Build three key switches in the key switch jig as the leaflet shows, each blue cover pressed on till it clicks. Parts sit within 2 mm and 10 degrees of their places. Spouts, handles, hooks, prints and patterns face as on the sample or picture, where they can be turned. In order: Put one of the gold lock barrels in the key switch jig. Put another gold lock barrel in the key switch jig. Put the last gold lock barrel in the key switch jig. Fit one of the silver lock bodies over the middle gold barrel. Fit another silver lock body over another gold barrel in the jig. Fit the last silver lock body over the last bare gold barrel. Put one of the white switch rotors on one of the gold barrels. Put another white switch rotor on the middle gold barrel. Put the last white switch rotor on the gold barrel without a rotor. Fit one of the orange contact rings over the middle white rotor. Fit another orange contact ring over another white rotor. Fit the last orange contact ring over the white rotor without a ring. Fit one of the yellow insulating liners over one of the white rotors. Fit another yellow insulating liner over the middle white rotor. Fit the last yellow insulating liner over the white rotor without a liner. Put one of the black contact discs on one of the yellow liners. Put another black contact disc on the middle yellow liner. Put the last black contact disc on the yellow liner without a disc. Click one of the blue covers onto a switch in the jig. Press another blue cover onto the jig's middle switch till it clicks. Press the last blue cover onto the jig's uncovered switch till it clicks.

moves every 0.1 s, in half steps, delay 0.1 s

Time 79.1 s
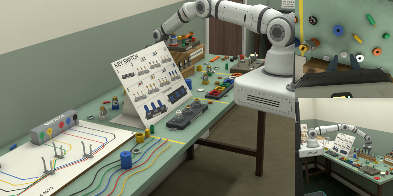C521 R516668760500600500521500598038e569568696

R500518500
hold
R500502500
R500500500500500500478
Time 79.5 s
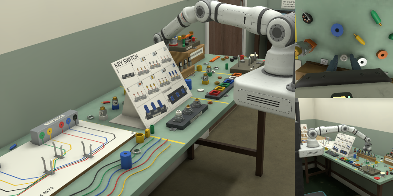C521 R516673760500600500521500598038e569572696

hold
hold
hold
hold
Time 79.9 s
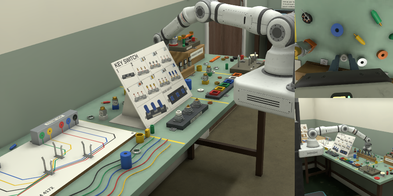C521 R516673760500600500521500598024e569572696

hold
hold
R500498500500500500491
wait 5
R500486500
R500466500
R500434500
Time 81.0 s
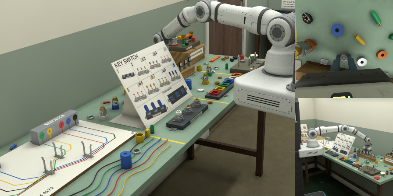C521 R516673760500600500521500598023e569572696

R503406499
R506382496
R513376490
R530388474
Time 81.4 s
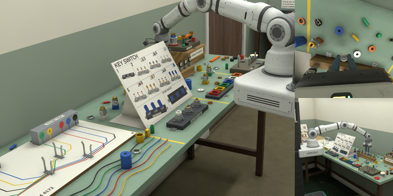C521 R516656760500600500521500598023e570558695

R551406454
R572430430
R583450413
R583464398
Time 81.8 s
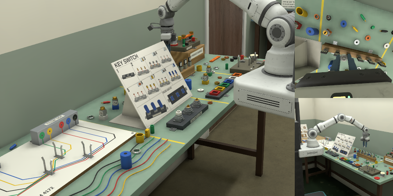C521 R526636752499600501521500598023e577534688

R577470391
R569478381
R560488376
R547502370
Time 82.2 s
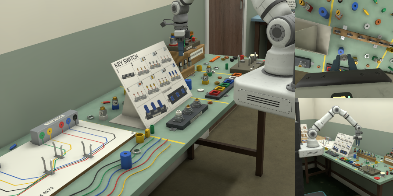C521 R541630730499600501521499598023e587512675

R536514370498502499500
R525522367
R514526367
R504528365
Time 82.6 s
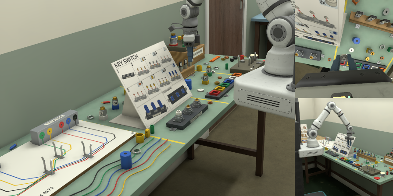C521 R549632704500600500522500598023e590502662

R495530366
R488528367
R481528367500500500500
R476528369
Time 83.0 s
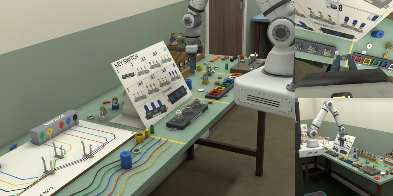C521 R549638677500600500522500598023e587499651

R472530369
R468530374
R468530385
R473534409
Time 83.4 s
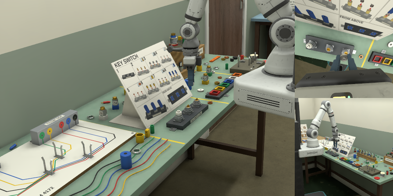C521 R544644651500600501522499598023e578500638

R478540437498502499500
R486540466
R493532486
R499518497
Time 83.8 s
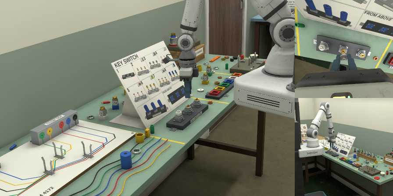C521 R539651637500600500522500597023e569505631

hold
hold
hold
R499508502500498500500
R499516502500496500500
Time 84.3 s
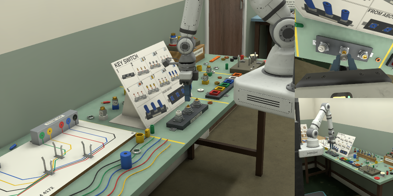C521 R539654636500600500522500597023e567507631

R497524501
R497524501
R500524500
R502520501
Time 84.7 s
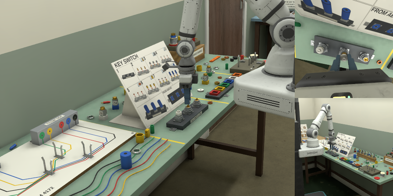C521 R539658637500600500521500598023e564510632

R502516501
R500510500
hold
hold
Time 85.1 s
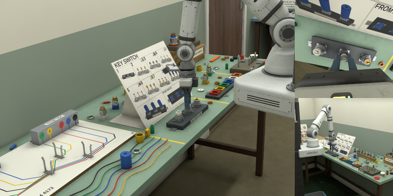C521 R539661637500600500521500598023e561513633

hold
R500500500500500500512
hold
hold
hold
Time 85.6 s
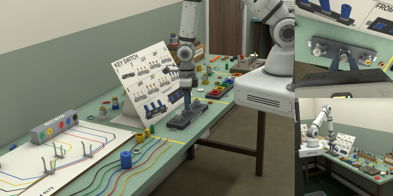C521 R539661637500600500521500598033e561513633

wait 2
R500492500
R502476501
R504462510500502500500
R508456527502504501500
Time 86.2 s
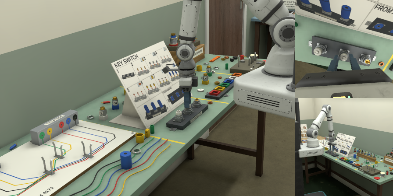C521 R539660637500600500521500598035e562511632

R516464556500512500500
R526480589500520500500
R536494617500524500503
R542502630500526500500
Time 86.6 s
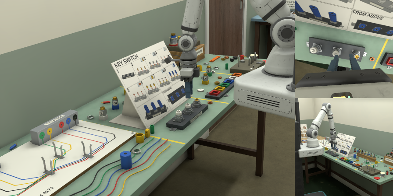C521 R542653647500600500528500596035e570506639

R542502634500530500500
R543502637500530500500
R542502639502530501500
R542502639502530501500
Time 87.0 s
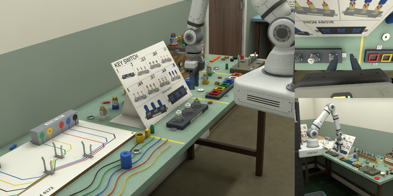C521 R550653674500600499546501589038e577507656

R542502639503530499500
R542502639501528498500
R540502638501528498500
R542502639500528500500
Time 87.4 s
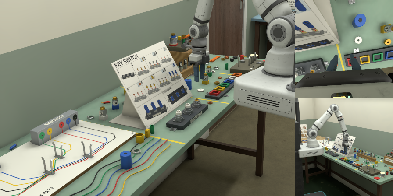C521 R559653702500600500563501577038e586511672

R542502639502530501500
R542502639503530499500
R540502638503530499500
R540502638501528498500
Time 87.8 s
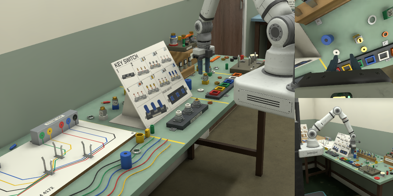C521 R568653729499600500578501563038e594517685

R542502639500528500500
R542502639502530501500
R541504636502530501500
R541506636503528499500
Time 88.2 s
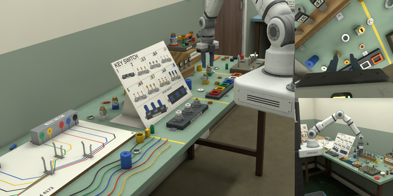C521 R576654757500600499589501546038e601529698

R539510626501526498500
R533514609500524500500
R523514581502518501500
R515510554502512501500
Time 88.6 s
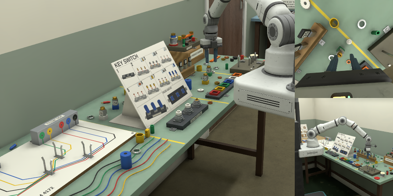C521 R584655783500600499596500528038e606546709

R507504529
R504502512
hold
hold
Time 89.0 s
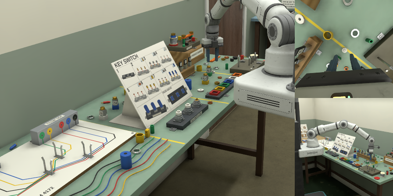C521 R586657790500600500597501523038e608553712

hold
R500514500500494500500
R502532501501488498500
R502552501501486498500
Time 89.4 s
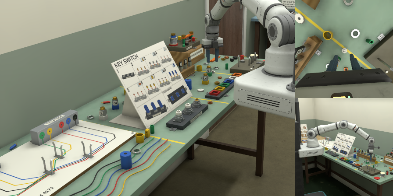C521 R587659790500600500597500526038e608554712

R501558503502490501500
R500556500
R501546498
R500532500500500500500
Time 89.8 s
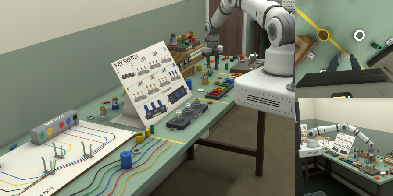C521 R587670791500600500595500531038e607561714

R500520500
hold
R501502498
R501500498500500500478
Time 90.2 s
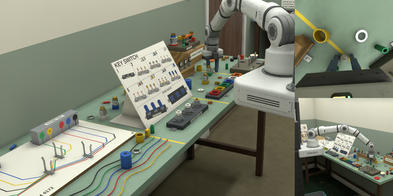C521 R587673791500600500595500531038e607565715

hold
hold
hold
hold
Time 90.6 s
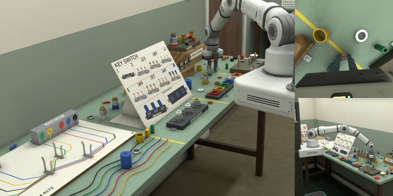C521 R587673791500600500595500531023e607565715

hold
R500500500500500500492
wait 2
R500484500
R500466500
R500434500
R500416496
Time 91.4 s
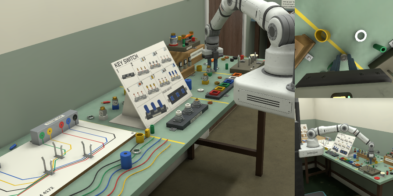C521 R587671791500600500595500531023e607563714

R497416486500498500500
R491436468500494500500
R483462437500490500500
R474482407500486500500
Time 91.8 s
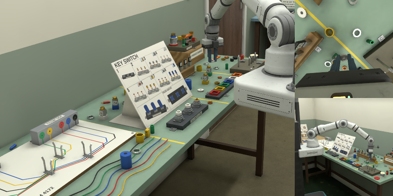C521 R586655788500600501594500533023e607549711

R467494380498482499500
R465498369498480499500
R465500364498478499500
R466500363500478500500
